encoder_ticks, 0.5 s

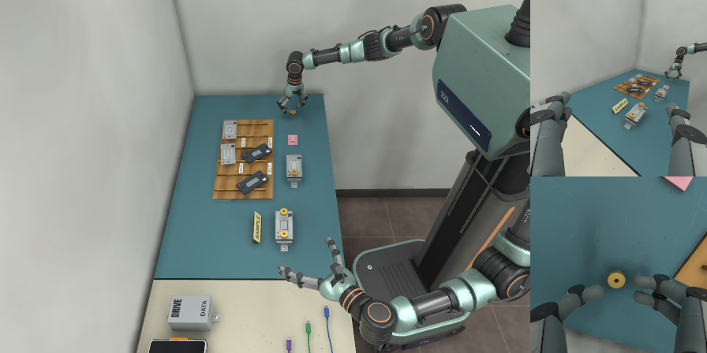R joints 2 52 59 54 -70 -39, 376 -649 30, 4 -4 -100, 97 25 3, 36, tips 0 -27 129, 12 26 130, -12 26 131. L joints 13 20 79 97 -72 7, 573 162 225, 37 -91 -19, -93 -38 0, 126, tips 0 75 145, 12 -74 147, -12 -74 147. Torso joints 818. Base. Camera 757 626 1095, -12 -65 -75, -97 23 -4
2068,2641,2723,2664,1247,1609,36,0,-27,129,12,26,130,-12,26,131,2201,2273,2947,3152,1223,2123,126,0,75,145,12,-74,147,-12,-74,147,818,0,0,2048

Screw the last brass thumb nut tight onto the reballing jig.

2173,2587,2574,2616,1240,1517,35,0,-27,129,12,26,130,-12,26,131,2201,2273,2947,3153,1223,2123,126,0,75,145,12,-74,147,-12,-74,147,818,0,0,2048
